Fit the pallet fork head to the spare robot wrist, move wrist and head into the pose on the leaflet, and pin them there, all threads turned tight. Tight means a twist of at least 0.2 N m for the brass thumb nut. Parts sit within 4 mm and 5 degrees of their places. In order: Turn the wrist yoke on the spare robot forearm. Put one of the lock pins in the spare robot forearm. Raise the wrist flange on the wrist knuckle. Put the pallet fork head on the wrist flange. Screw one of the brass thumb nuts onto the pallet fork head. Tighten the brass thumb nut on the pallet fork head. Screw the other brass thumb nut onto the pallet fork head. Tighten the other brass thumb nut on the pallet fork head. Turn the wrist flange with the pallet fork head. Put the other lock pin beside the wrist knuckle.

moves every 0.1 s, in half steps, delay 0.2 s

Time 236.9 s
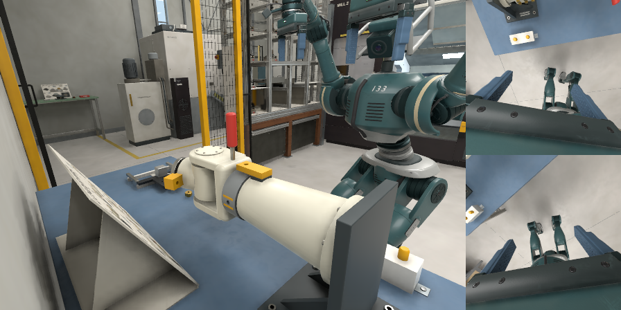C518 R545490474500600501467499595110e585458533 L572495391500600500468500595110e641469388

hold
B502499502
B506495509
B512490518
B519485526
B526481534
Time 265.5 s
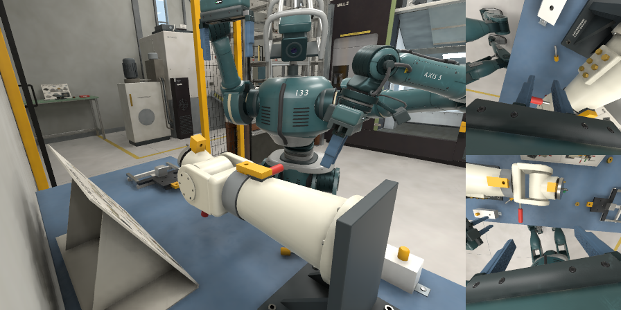C518 R493490411500600501413499550110e483458482 L548549378467594509446489416032e635514388

L501566506513478527500
L490570498513478527500
L479572492512476529500
L472574488510476529500
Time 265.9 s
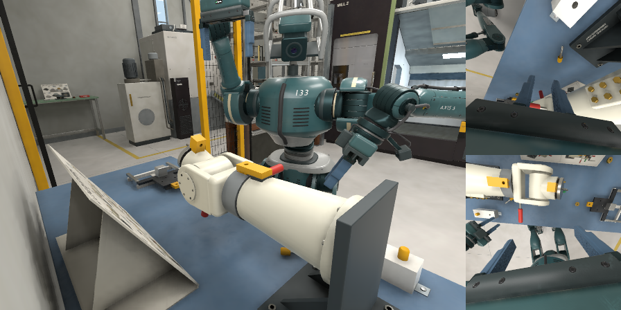C518 R493490411500600501413499550110e483458482 L550563380447584509463487408032e649524396

L467574483510478529500e502518500
L463572480511478527500
L462560478508482520500
L464550478505490513500
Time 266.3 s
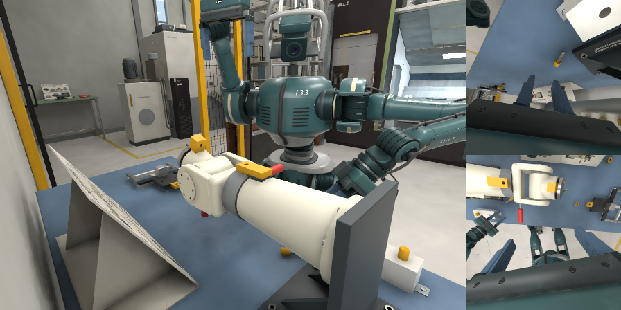C518 R493490411500600501413499550110e483458482 L543579377430571506482490402032e652529399

L462540476502496509500
L465534474499498504500
L468526477
L475520483
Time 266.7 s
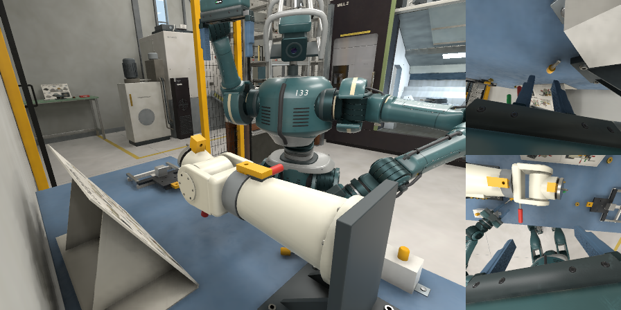C518 R493490411500600501413499550110e483458482 L536589372423564503489492401032e647533395

L486512489
hold
hold
hold
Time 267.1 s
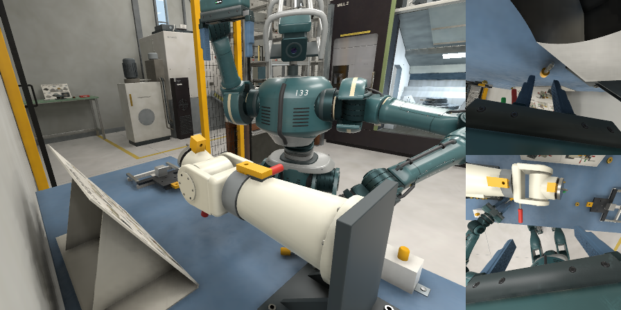C518 R493490411500600501413499550110e483458482 L531593369423564503490492401032e641535391

L498500500
L494502501
L490506500502502498500
L490506498
L490506498502502500500
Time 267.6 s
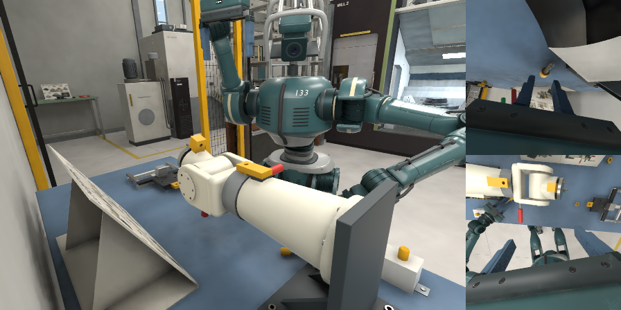C518 R493490411500600501413499550110e483458482 L530593369423564503489492401032e641535390

L490506500500504500500
L490506500
L490506500
L492508500502500500500
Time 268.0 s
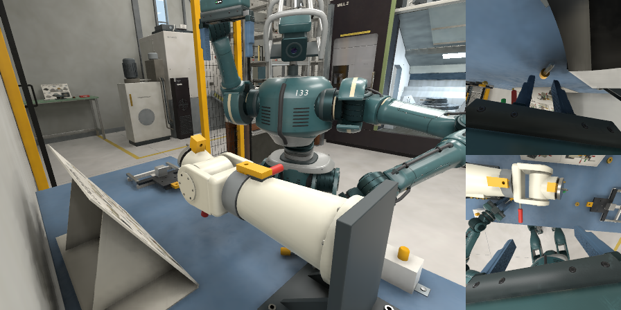C518 R493490411500600501413499550110e483458482 L528594369423564505487493401032e638537389

L492508500
L492508500
L492508500
L492508500
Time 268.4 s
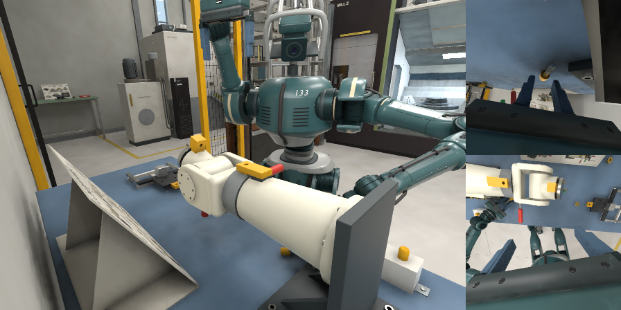C518 R493490411500600501413499550110e483458482 L526596369423564506487493401032e636538388

L489506502
L489508502
L492508500
L494508501
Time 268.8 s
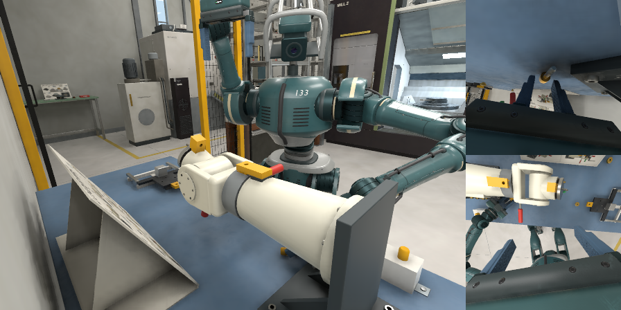C518 R493490411500600501413499550110e483458482 L524598369423564506487493401032e634538387

L496504501
hold
hold
L500500500500500500468
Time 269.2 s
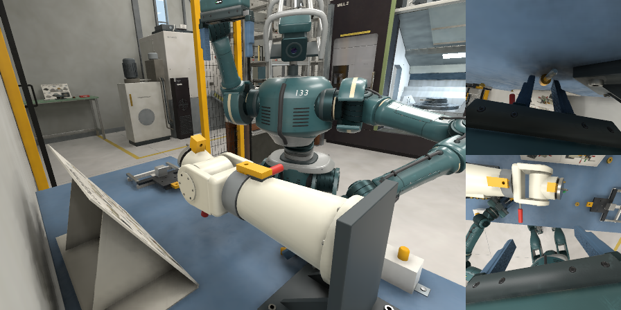C518 R493490411500600501413499550110e483458482 L523599369423564506487493401032e633539386

hold
hold
hold
hold
hold
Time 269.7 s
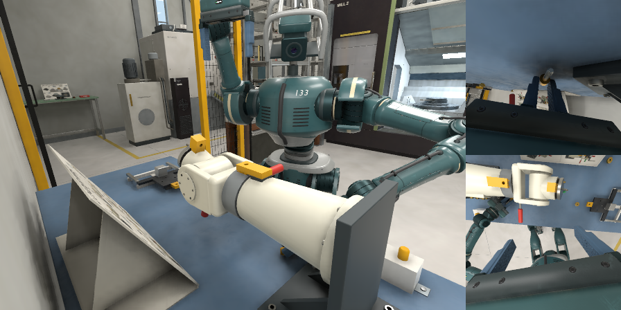C518 R493490411500600501413499550110e483458482 L523599369423564506487493401016e633539386

L505492507500502500500e504490501
L511486517500506500500
L517486528500518500500
L522492539502528498500
L526492544502534498500
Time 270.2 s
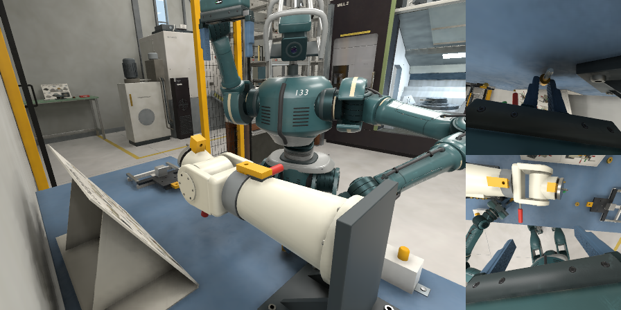C518 R493490411500600501413499550110e483458482 L525597372424564508484493402016e634537387

L525492546502536498500
L526492544502536500500
L526494542502536500500
L525496538502536498500
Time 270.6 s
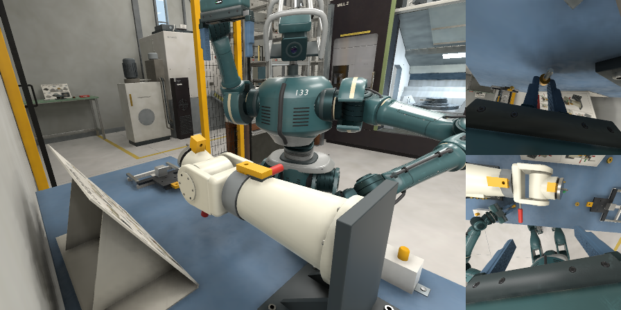C518 R493490411500600501413499550110e483458482 L531595382430564530457495410016e637539389

L522498533502536498500
L522502531502536498500
L523502529502536498500
L523502527503536496500e480494488
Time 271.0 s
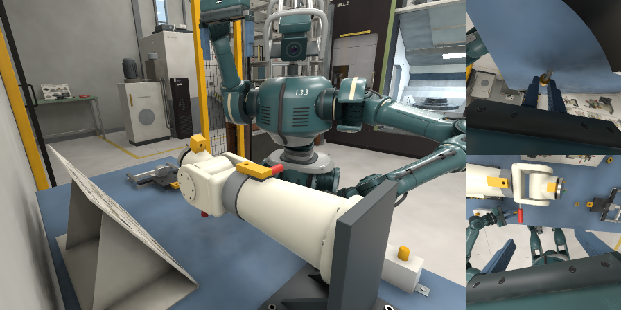C518 R493490411500600501413499550110e483458482 L535595389439564546438496422016e637540389

L523502527501536496500e478496487
L523500525500534498500e480500490
L523500525502534498500
L524500523502534498500
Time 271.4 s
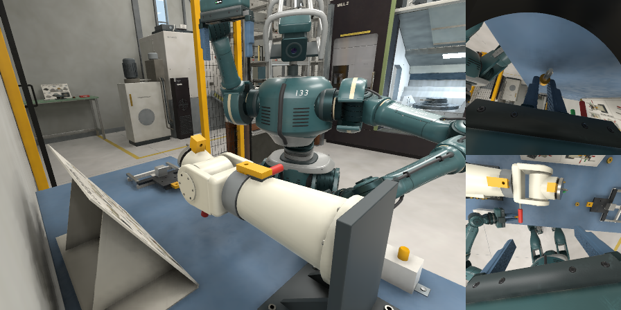C518 R493490411500600501413499550110e483458482 L540595395454565561419498441016e633540387

L520502523500532498500
L515508517500524498500
L510514510500514498500
L505518505
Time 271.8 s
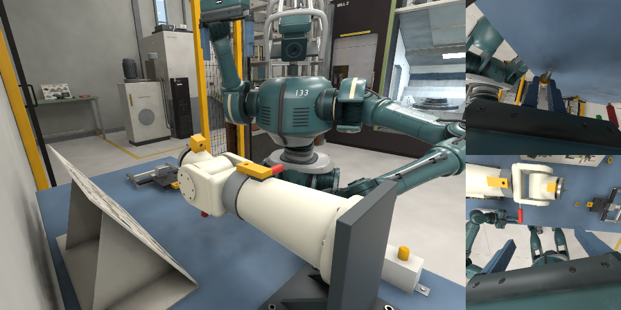C518 R493490411500600501413499550110e483458482 L545595400472565571407500463016e629541385

L502516500500502500500
L500510500
L500504500500500500516
hold
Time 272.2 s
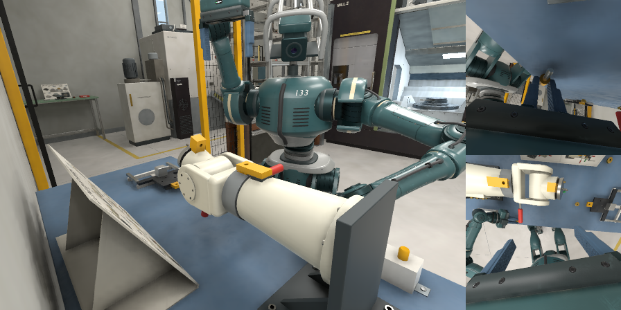C518 R493490411500600501413499550110e483458482 L546598400474564572406500466016e628542385

hold
hold
hold
hold
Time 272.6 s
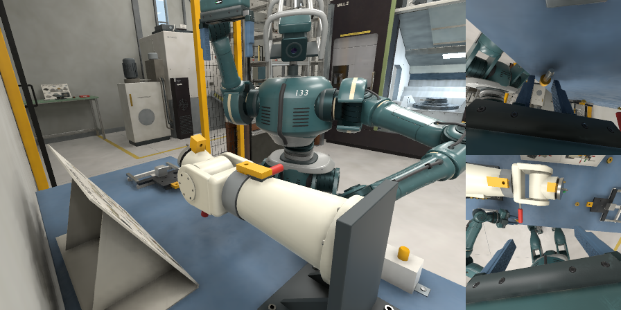C518 R493490411500600501413499550110e483458482 L546599400474564572406500465032e628542385

hold
L498498500494500499500
L498498500487500495500
L498498500475498491500
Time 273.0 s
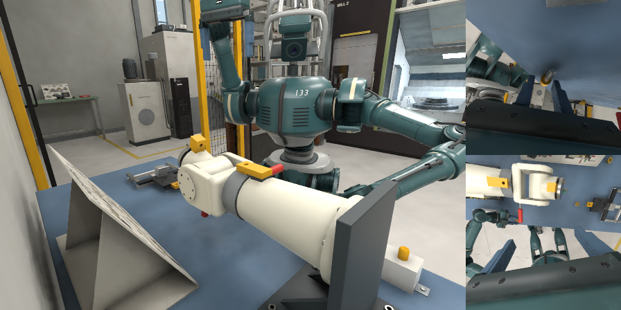C518 R493490411500600501413499550110e483458482 L545599400474565571406500465032e628542385

L498498500468498487500
L498496500464498486500
L498496500464500486500
L498498498464500488500
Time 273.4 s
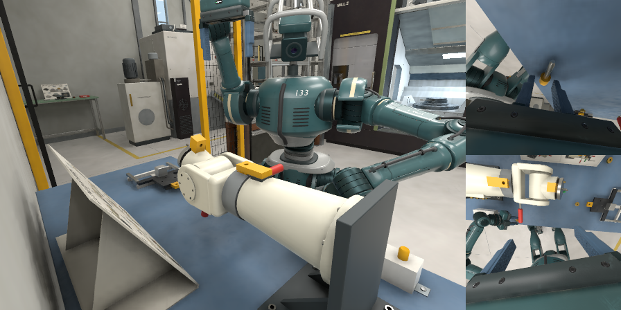C518 R493490411500600501413499550110e483458482 L545598400479581555407500464032e628537384

L501500496464500488500
L503500496464500486500
L503500495466500485500e476472489
L502500492466500487500
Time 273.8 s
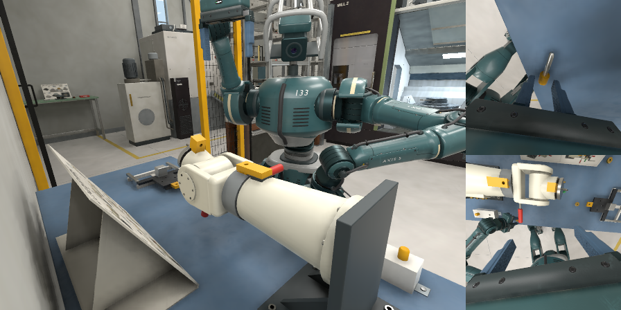C518 R493490411500600501413499550110e483458482 L545598400486593534407499464032e627534383

L502502490464500486500
L504502491464500486500
L504502489464500486500
L504500493464500486500
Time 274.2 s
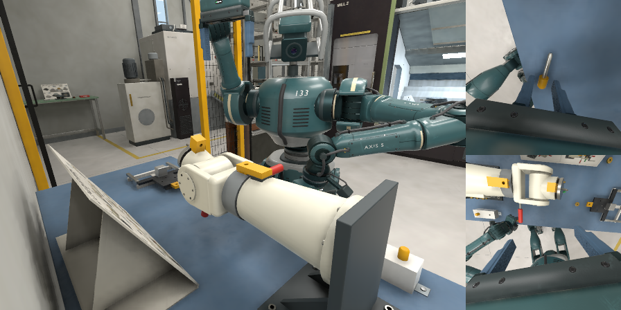C518 R493490411500600501413499550110e483458482 L546598398497600506407500464032e619528380

L500498498464500484500
L500496500464500484500
L500498502464500486500
L499498504464500486500
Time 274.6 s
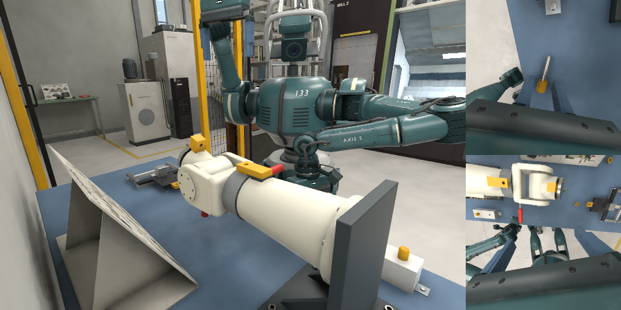C518 R493490411500600501413499550110e483458482 L546598397508598480407500464032e608526378

L499498506464500486500
L496496507464500486500
L496496507466500487500
L499498506474500488500
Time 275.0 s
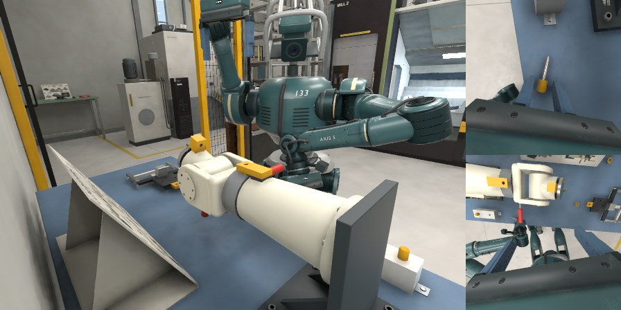C518 R493490411500600501413499550110e483458482 L546597397516589458407499464032e596526378

L499500506483500492500
L499500504491500496500
hold
hold
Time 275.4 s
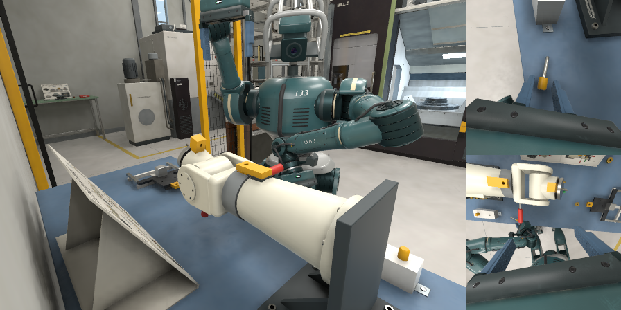C518 R493490411500600501413499550110e483458482 L545597399522579443407500464032e583527379

hold
L500504498
L500510498
L502512498
L502512498
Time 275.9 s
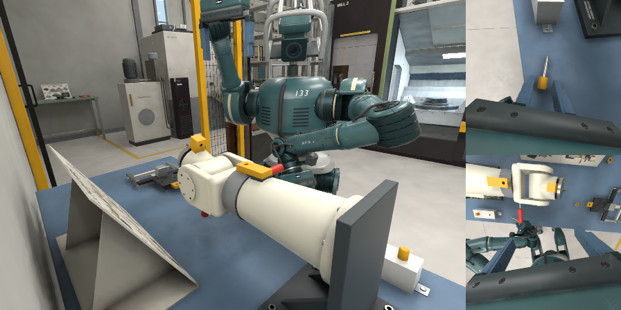C518 R493490411500600501413499550110e483458482 L545597399522579443407500464032e581527379

L500506498498500498500e494498501
L500502500e492492500
L500500500500500500500e498496502
L500500500500500500468
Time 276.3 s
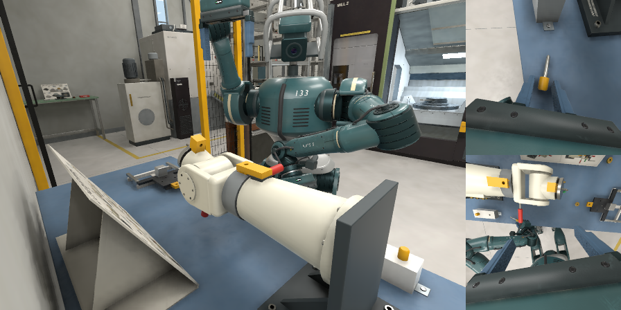C518 R493490411500600501413499550110e483458482 L546599398523578442407500464032e581528380

hold
hold
hold
hold
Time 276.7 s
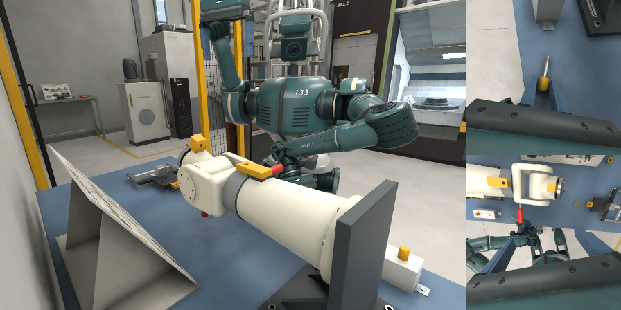C518 R493490411500600501413499550110e483458482 L546599398523578442407500464017e581528380

hold
L509490496504498503500
L518478492509498508500
L526466483518494514500
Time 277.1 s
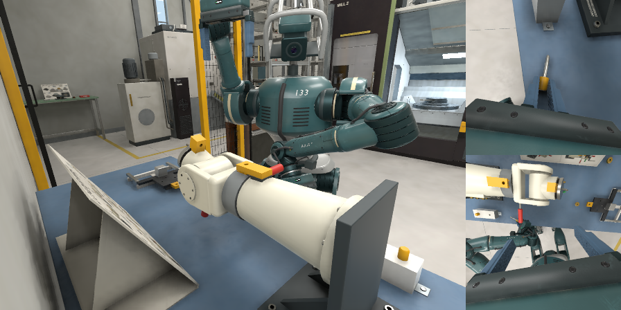C518 R493490411500600501413499550110e483458482 L546599398523579443407500464016e582527379

L530458476525492517500
L531456470528490520500
L528456471530490523500
L520454472530490523500
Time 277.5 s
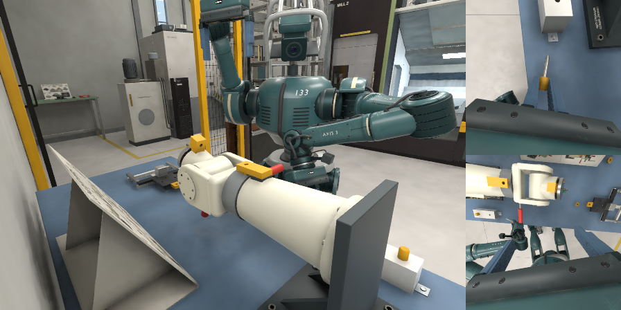C518 R493490411500600501413499550110e483458482 L551592394516588455409496460016e598523378

L514450474528490520500
L503444478528490520500
L494438480530490523500
L483430482530490523500e539482520
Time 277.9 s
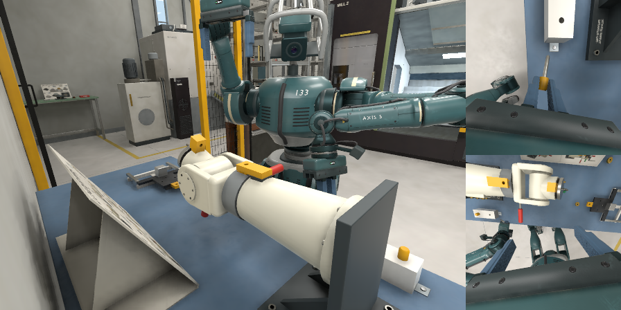C518 R493490411500600501413499550110e483458482 L555582389504597476413491452016e623519382

L475426485530490523500
L468422487530492523500
L466420489528492520500
L466418489528490520500
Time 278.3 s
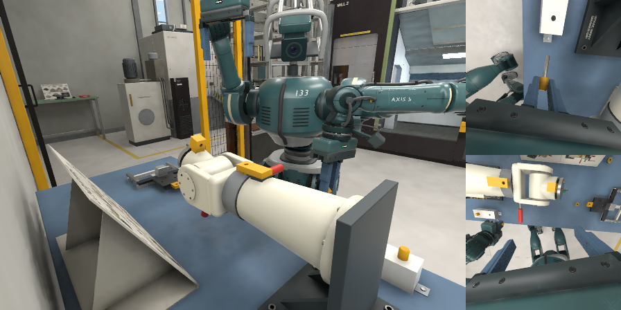C518 R493490411500600501413499550110e483458482 L550564385486599501419489443016e633516386

L466418489530490521500
L464420488530490523500
L460420486530490523500
L452424484530490523500e471488490
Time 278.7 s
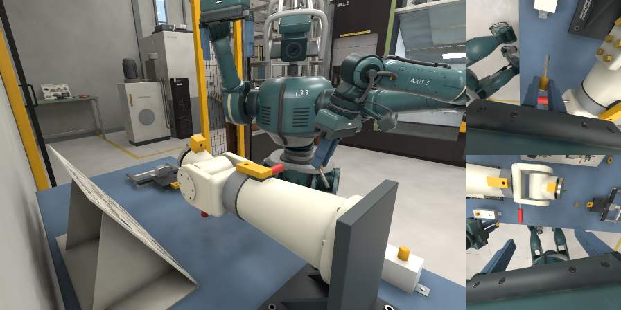C518 R493490411500600501413499550110e483458482 L544549383472594518424490436016e631514386

L445428480530490523500e464486488
L432434474528490522500
L421440469528490522500
L407452466528490520500
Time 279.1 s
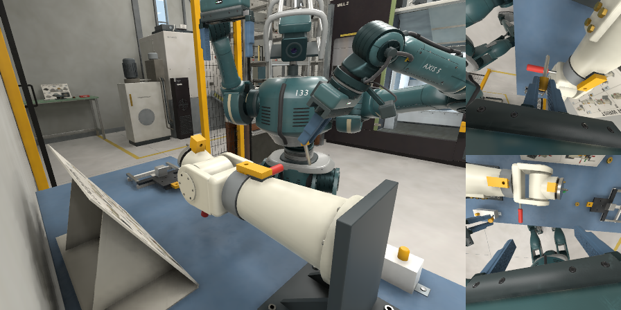C518 R493490411500600501413499550110e483458482 L533533379456583535430493429016e626512384

L401462463527490520500
L404478462521492517500
L413496466518494514500
L438512475511496508500
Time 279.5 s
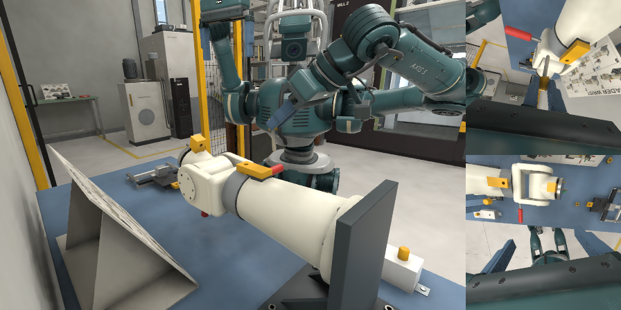C518 R493490411500600501413499550110e483458482 L512523371441565548436499423016e605512379

L462520484
L485514493
L496506497
hold
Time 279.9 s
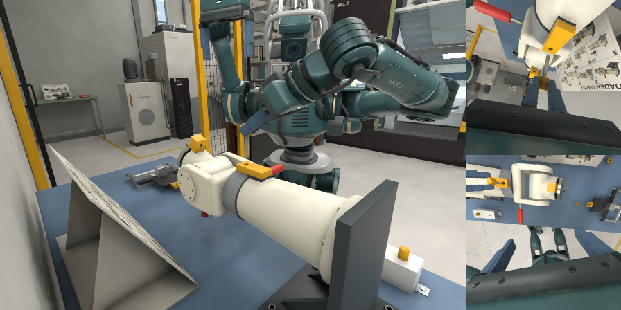C518 R493490411500600501413499550110e483458482 L502525367438561550437501422016e596515379

hold
L500502500
L500506502498500500500e506494501
L500510502
L500510500
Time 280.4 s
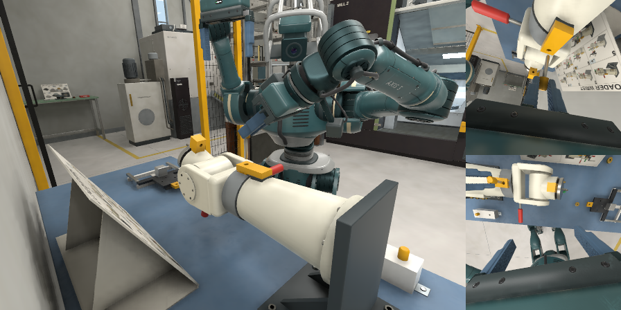C518 R493490411500600501413499550110e483458482 L502526367438561550437500422016e596514379

L500512500
L500512500
L500512500
L500512500
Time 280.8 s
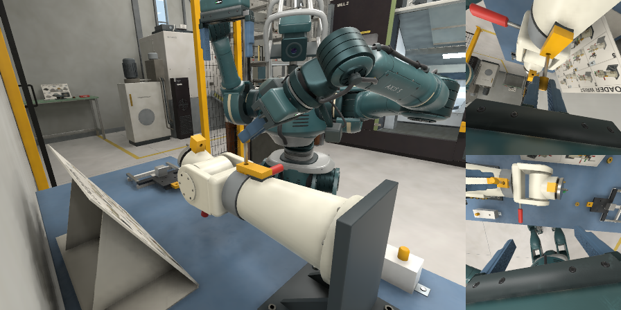C518 R493490411500600501413499550110e483458482 L502528367438561549437500422016e597515379

L500512500
L500512500
L500512500
L500512500
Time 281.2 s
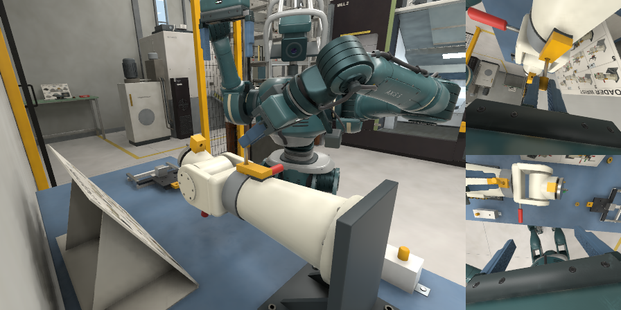C518 R493490411500600501413499550110e483458482 L502531367438561549437500422016e597516378

L500510500
L500510500
L500512500
L500512500
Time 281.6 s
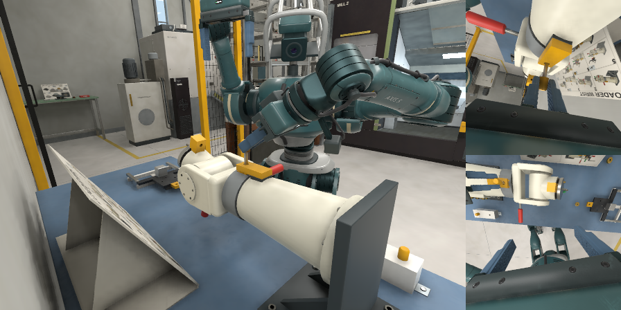C518 R493490411500600501413499550110e483458482 L502533367438561549437500422016e598518378

L500512500
L500512500
L500512500
L500512500
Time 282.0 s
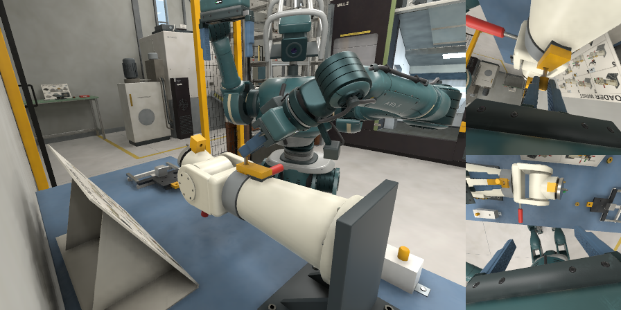C518 R493490411500600501413499550110e483458482 L502536367438561549437500422016e598519378

L500512500
L500512500
L500512500
L502512500
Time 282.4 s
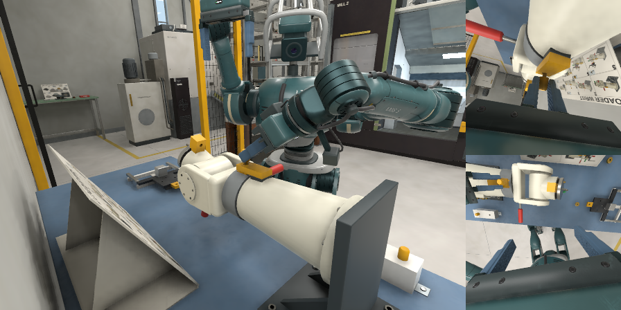C518 R493490411500600501413499550110e483458482 L502538367438561549437500422016e599520378

L502508500
hold
L500502500
hold
L500502500500500500518
hold
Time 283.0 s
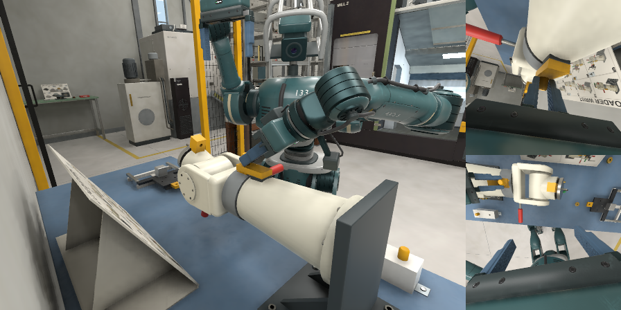C518 R493490411500600501413499550110e483458482 L502540367438561549437500422016e599521378

hold
hold
R500500500500500500460
R495506505500504500460 L500490500
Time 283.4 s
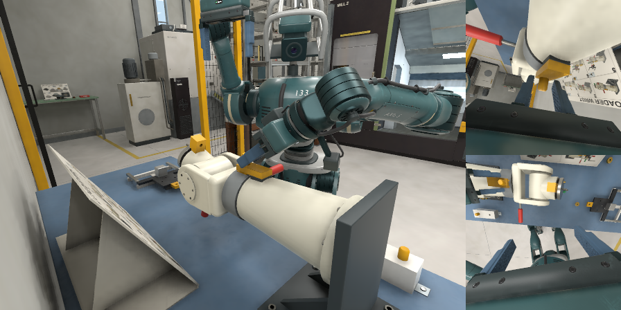C518 R493490411500600501413499550110e483458482 L502540367438561549438500422034e599521378

R487516512500510500460e474500515 L500476500498500500510
R472530525500518500466e447502528 L501456506496502499500
R459548539500528500500e422510541 L500438518490502498500
R449558547500534500500e410518549 L503446535482506498500
